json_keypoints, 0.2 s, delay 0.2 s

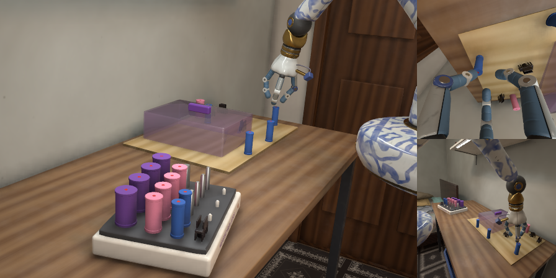R 561 -259 105, 23 -6 -97, 68 72 11, 38, tips 0 -27 147, 23 13 146, -24 14 146. Base. Camera 36 1164 445, 45 -84 -31, -87 -49 6
{"arm": {"points": [533.7, -251.7, 221.7, 541.2, -280.2, 101.8, 581.1, -238.2, 108.5], "thumb": [0.0, -27.0, 146.6], "index": [23.5, 13.2, 146.4], "middle": [-23.9, 13.7, 146.1]}, "base": [0.0, 0.0, 0.000]}

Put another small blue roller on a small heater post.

{"arm": {"points": [537.7, -271.7, 207.3, 544.9, -300.6, 87.4, 586.5, -260.3, 94.4], "thumb": [0.0, -27.8, 146.5], "index": [23.6, 13.3, 146.3], "middle": [-23.9, 13.8, 146.1]}, "base": [0.2, 0.1, 0.000]}
